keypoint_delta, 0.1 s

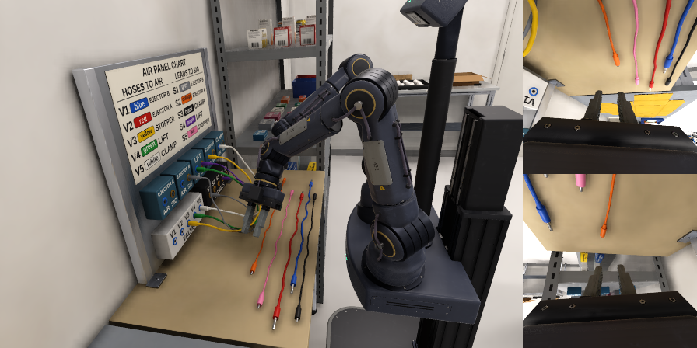R 45 472 1165, -4 71 70, -100 0 -6, 26. L -63 478 688, -35 76 -55, 84 0 -54, 26. Base. Camera 1441, -3 42 91, 100 7 0

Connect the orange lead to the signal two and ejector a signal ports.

R497523509517501496517500505 L497517498515503499511503491 B500500500
